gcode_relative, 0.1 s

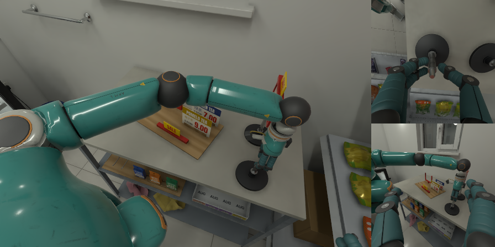R 321 -196 1171, 33 94 -7, 94 -33 8, 126, tips 0 -75 146, 12 74 147, -12 74 147. L 564 -8 940, 1 1 -100, 78 63 1, 19, tips 0 19 145, 12 -17 147, -12 -17 146. Base. Camera 176 -114 1487, 38 53 -76, 82 -57 1

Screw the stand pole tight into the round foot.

T2 G91 G1 X0.0 Y0.0 Z1.0 A0.0 B0.0 C0.0 S8.8
